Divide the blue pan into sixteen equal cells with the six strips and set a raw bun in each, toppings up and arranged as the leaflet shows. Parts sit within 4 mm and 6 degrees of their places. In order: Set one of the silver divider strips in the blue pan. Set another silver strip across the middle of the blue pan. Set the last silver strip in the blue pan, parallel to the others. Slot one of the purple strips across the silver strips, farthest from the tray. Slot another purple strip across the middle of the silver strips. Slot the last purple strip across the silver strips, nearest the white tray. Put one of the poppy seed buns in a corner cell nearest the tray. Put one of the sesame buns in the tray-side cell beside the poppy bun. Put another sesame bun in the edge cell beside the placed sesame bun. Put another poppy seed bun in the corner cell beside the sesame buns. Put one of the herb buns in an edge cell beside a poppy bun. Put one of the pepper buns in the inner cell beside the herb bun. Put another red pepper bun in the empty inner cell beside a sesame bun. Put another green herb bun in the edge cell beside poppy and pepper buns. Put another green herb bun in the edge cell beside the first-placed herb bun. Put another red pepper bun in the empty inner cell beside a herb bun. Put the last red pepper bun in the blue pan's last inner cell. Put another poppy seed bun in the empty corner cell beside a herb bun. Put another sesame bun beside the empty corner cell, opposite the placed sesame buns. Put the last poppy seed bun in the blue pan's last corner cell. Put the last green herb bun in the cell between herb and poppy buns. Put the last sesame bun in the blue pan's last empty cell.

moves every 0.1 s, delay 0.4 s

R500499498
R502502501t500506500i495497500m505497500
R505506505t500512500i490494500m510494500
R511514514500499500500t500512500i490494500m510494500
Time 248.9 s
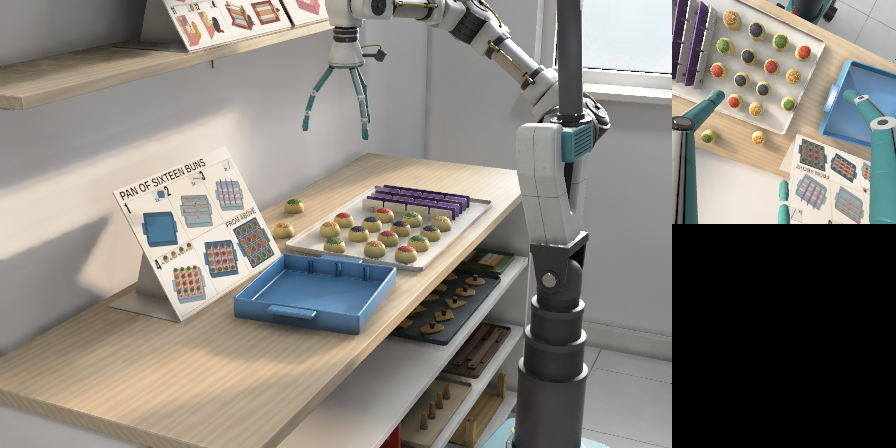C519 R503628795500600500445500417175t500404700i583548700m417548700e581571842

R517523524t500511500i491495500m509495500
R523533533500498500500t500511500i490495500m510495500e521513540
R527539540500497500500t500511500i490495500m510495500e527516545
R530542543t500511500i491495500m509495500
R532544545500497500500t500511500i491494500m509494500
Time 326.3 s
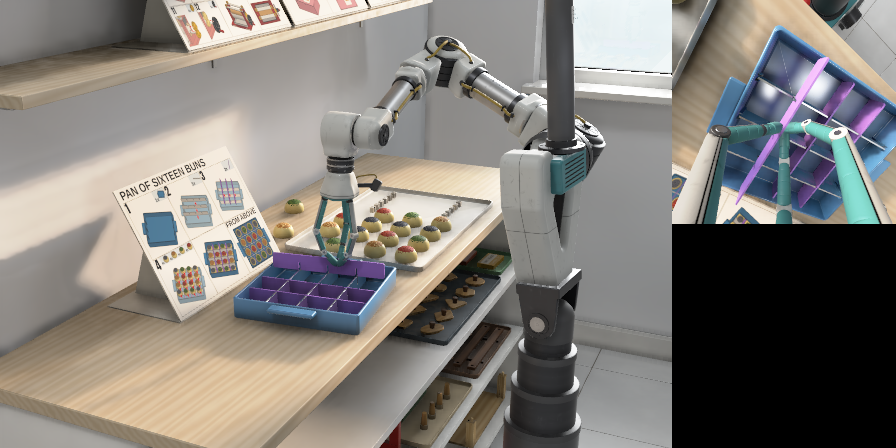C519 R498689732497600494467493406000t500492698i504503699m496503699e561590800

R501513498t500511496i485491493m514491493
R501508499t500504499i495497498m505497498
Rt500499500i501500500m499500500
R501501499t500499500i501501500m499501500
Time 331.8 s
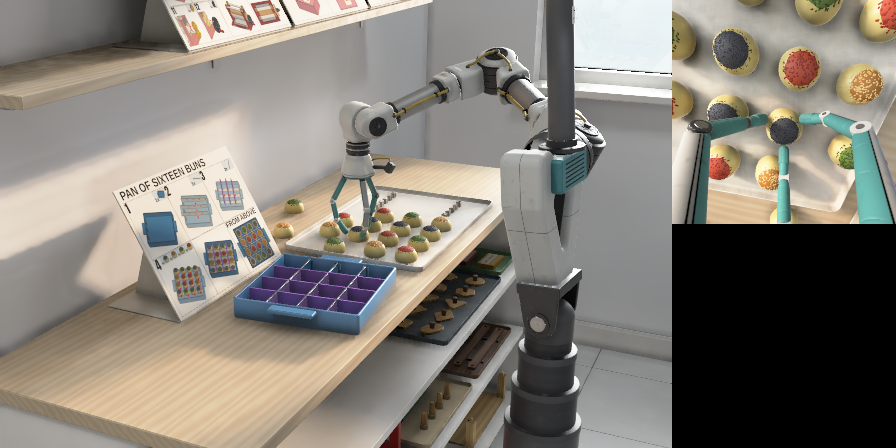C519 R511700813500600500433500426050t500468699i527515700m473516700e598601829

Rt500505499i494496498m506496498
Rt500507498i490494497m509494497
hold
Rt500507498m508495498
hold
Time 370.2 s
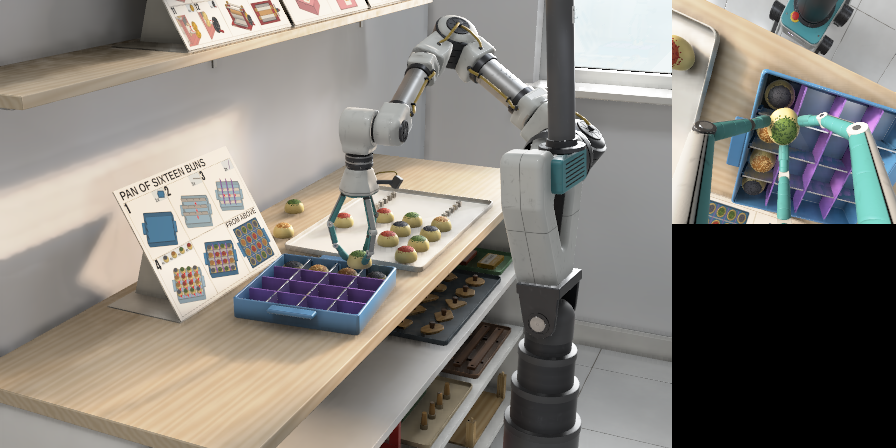C519 R510686730500600501446501416040t500474699i523514699m477513699e564578794

hold
Rt500505499i493496497m508494497
hold
hold
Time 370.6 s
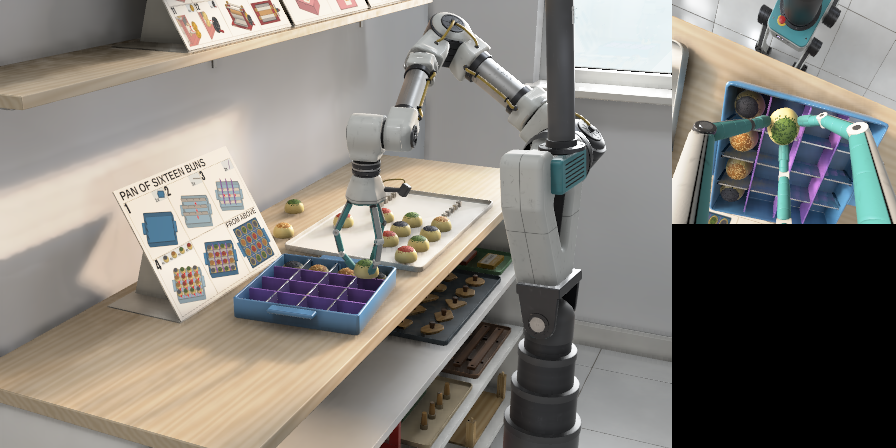C519 R513686718500600501443500418040t500474699i523514699m477513699e560576787

R499504499
R498509500
R498515500
R498518500
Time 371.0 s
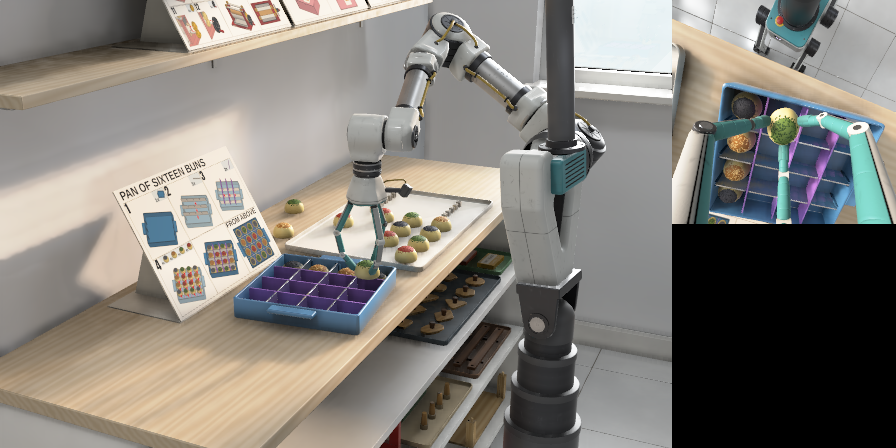C519 R514686717500600500443500418040t500474699i522514699m477513699e560576787

R499518500
R500515499t500504499i496497499m506496498
R500509499t500501500i499499500m502499500
Rt500499500i501500500m499500500
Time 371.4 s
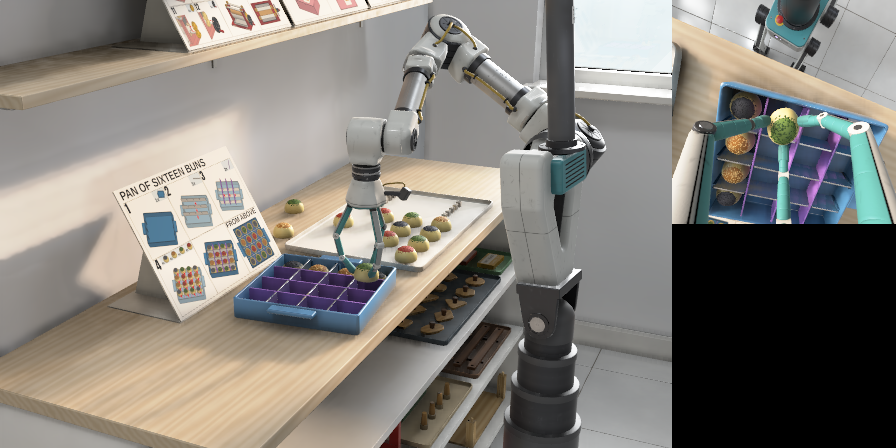C519 R513689718500600500443500418040t500474699i522514698m477513699e559577787

Rt500499500i501501500m499501500
Rt500498500i501501500m498501500
Rm497502500
Rt500498500
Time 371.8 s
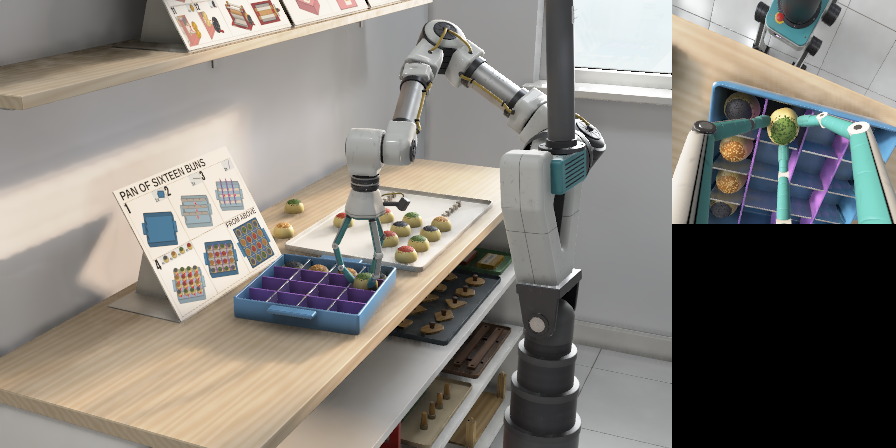C519 R513694718500600500443500418040t500473699i523514699m477513699e557580787

Rm497502500
Rm497502501
Rm496502501
R500497499t500496500i504502500m492504501
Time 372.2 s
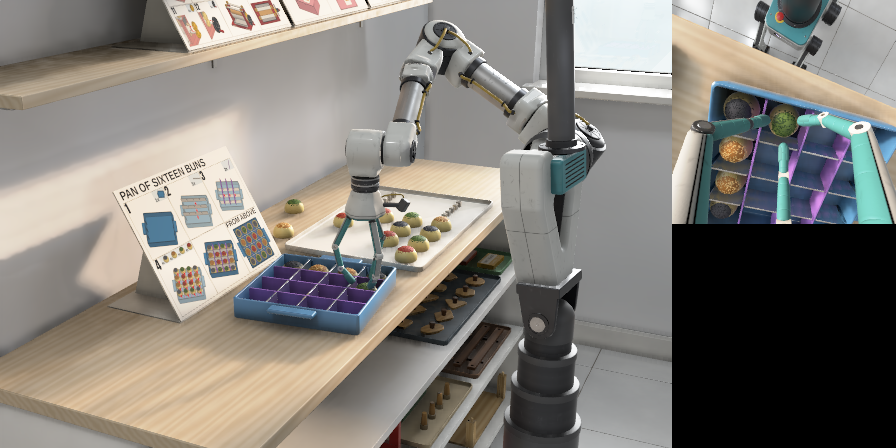C519 R513694718500600500443500418043t500471699i524514699m477513699e557580787

R501491500i505502500m491505501
R503486505m490506501e509492504
R507481514t500498500m498501500
R513483527i501501501m502499500
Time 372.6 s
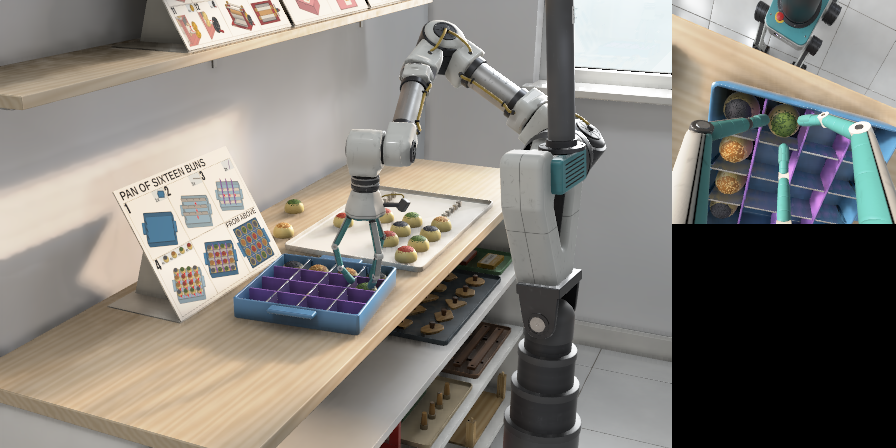C519 R513694718500600500443500418044t500470699i524515699m476514699e557580787

R520489541
R525496553e540499543
R528501560e545503546
R529502562m501500500e549504545
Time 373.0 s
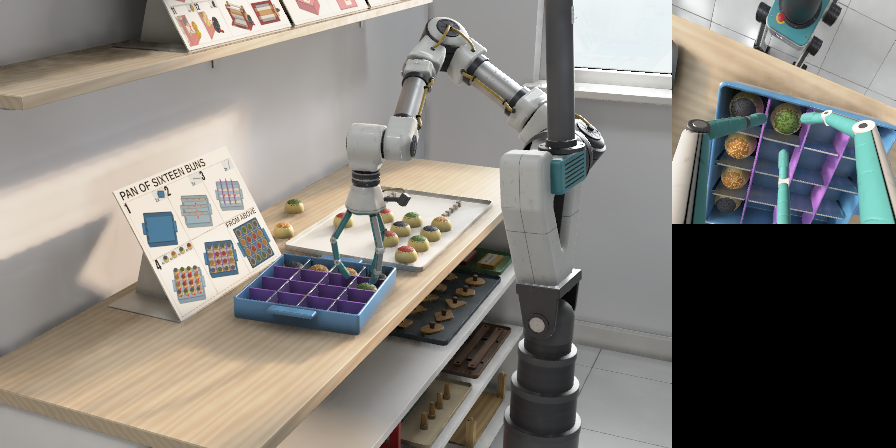C519 R513692719500600500443500418057t500467699i529516699m467519700e559578788

R529503562e552507544
R529503562e554510541
R529503562e557512539
R529502560
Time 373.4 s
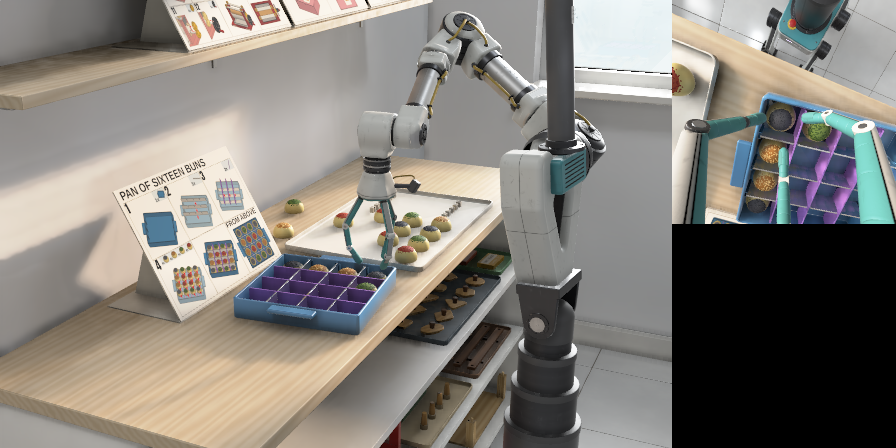C519 R520689735500600500443499418057t500465699i529517700m469517700e572577801

R527502556
R523502548
R517501535
R510500522
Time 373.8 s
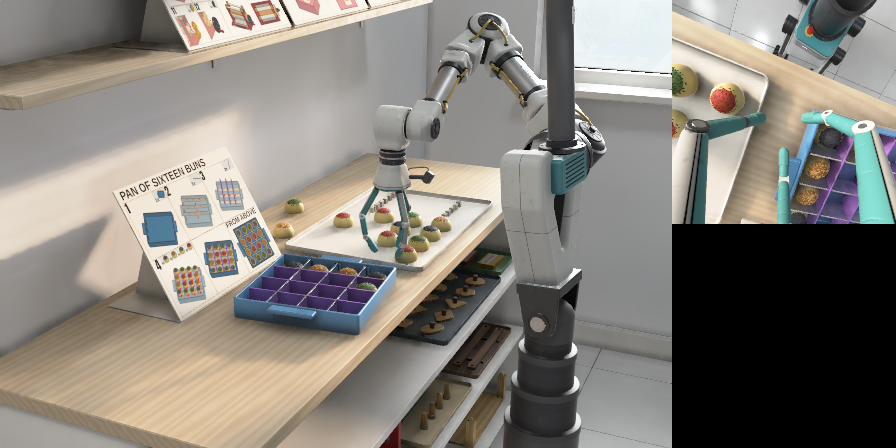C519 R530690756500600499443499418056t500465699i529517700m470517700e590579815

R505499510
hold
hold
hold
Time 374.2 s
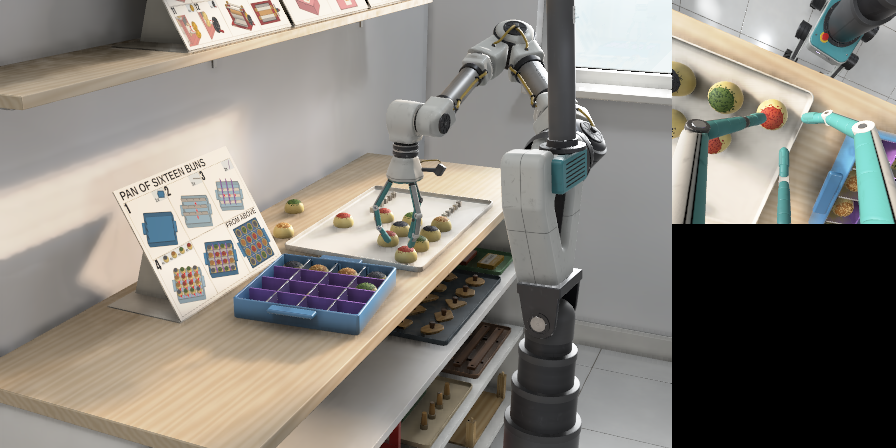C519 R538691773500600499443499418056t500465699i529517700m470517700e606585824

R500502499
R500505500e499502500
R500511500
R500515500
R501517500
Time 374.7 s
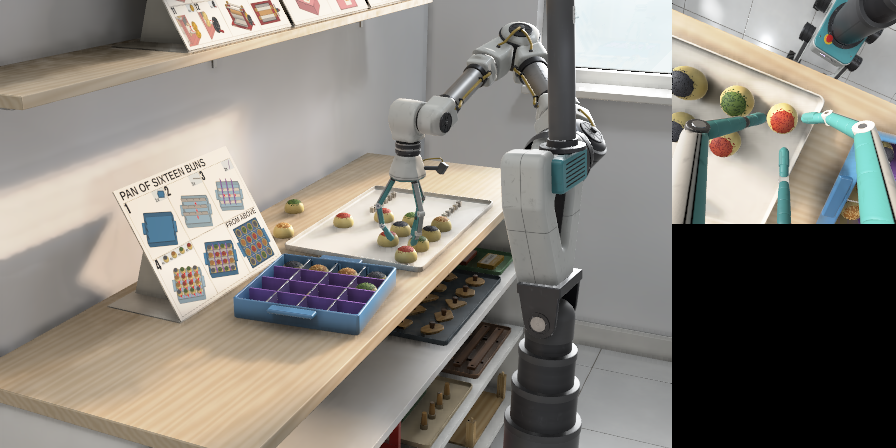C519 R539691776500600500443500418056t500465699i529517700m470517700e609586825

R501517500t500502500i498499500m502499500
R501515499t500503500i495497499m505497499
R500511498t500507499i491494498m509495498
R500507498t500501500i498499500m501499500
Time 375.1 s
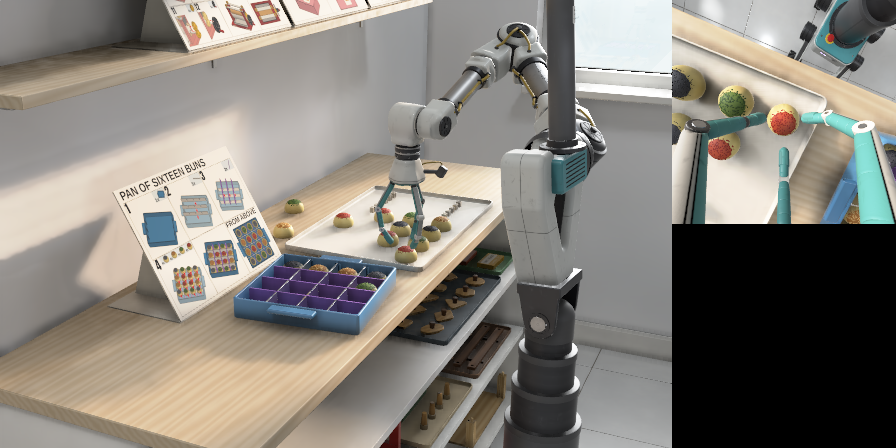C519 R539694776500600500443500418056t500465699i529517700m470517700e608586825

Ri503502501m498501501
Rt500498501i505503501m496502501
Rt500502500i498499500m502499500
Rt500504500i496497500m504498500
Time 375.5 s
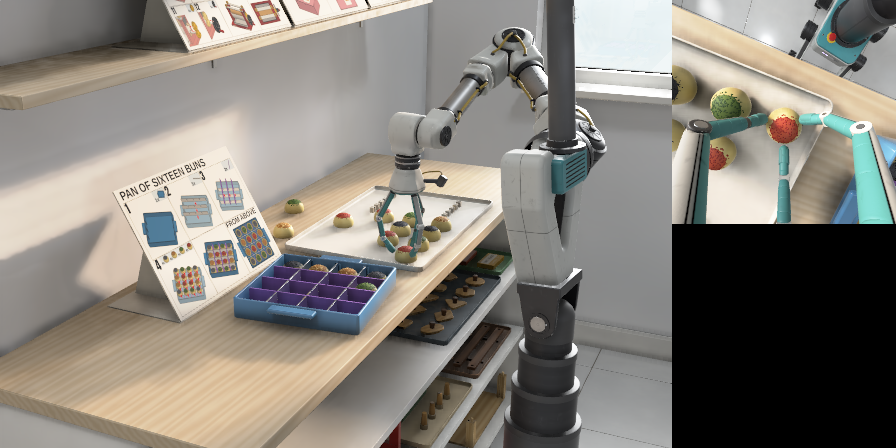C519 R539699777500600500443500418047t500469699i525514699m475515699e606589826

Rt500505500
Rt500501500i499499500m501499500
Rt500504499i494496498m506496498
Rt500506498i490495497m509494497
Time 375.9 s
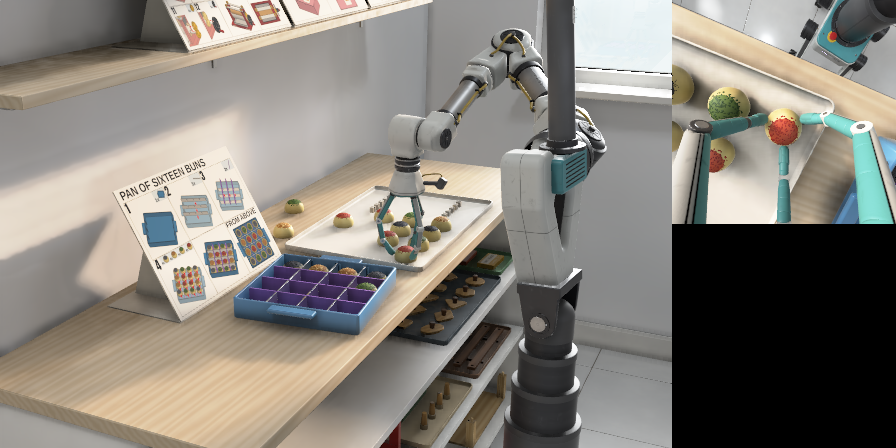C519 R539700777500600500443500418050t500468699i527516700m473515699e606590827

Ri491495497
Rt500507499i491495498m509495498
Rt500507499
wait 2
R500492499
R500485498
R499472497e509486495
R497463493
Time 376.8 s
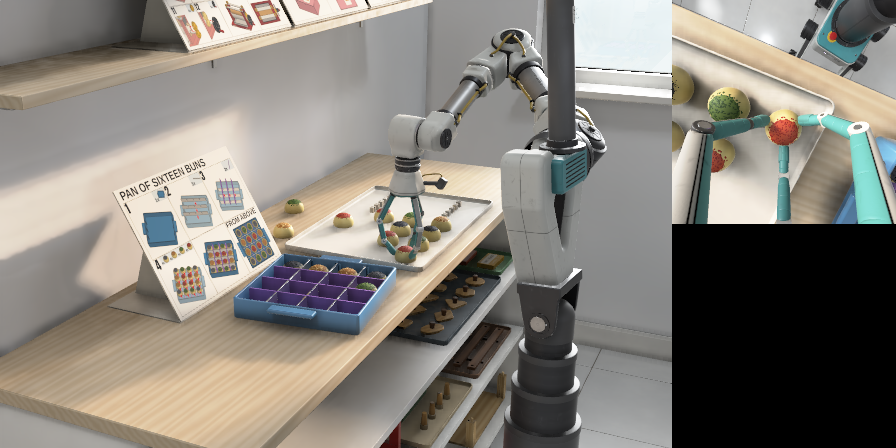C519 R539700777500600500443500418043t500472699i524514699m476513699e606590827

R489463484
R481471473
R470483461e458484477
R463492451e445486471
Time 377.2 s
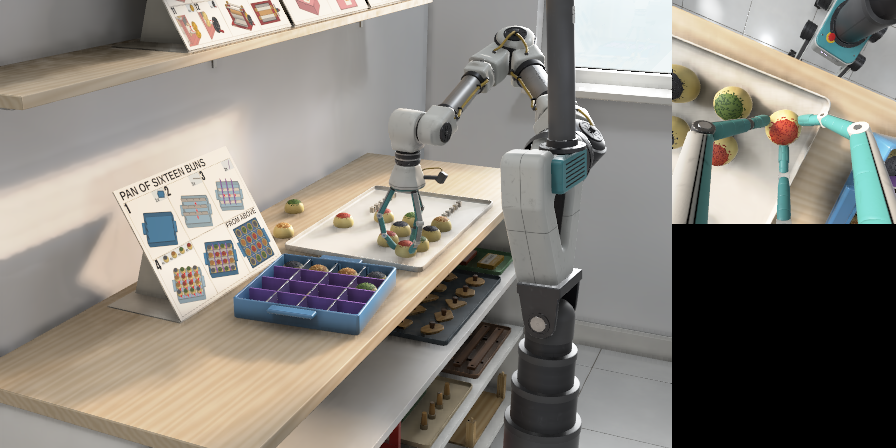C519 R539695776500600500443500418042t500472699i524514699m477513699e607588826

R459497444e439489466
R458499441500500500500e439494464
R458500441e441498462
R457499442i491495498m508497498e445500461
